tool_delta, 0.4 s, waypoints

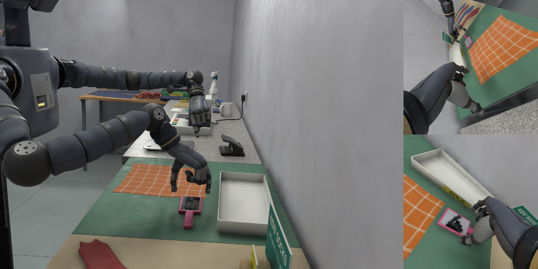R -10 370 902, 1 100 0, 100 -1 -3, 52, tips 15 1 124, 15 92 125, 6 44 74, -10 40 66, -21 39 59. L 1 307 1314, 21 98 -2, 1 2 100, 72, tips 15 12 123, 15 -105 124, 6 -44 74, -10 -40 66, -22 -39 60. Base. Camera 435, 1 23 97, 100 -5 0

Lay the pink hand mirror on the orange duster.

R497500555500500500499t500500500i500499500m500500500r500500500l500500501 L500500500500500500499t500500500i500500500m500500500r500500500l500500500 B500500500
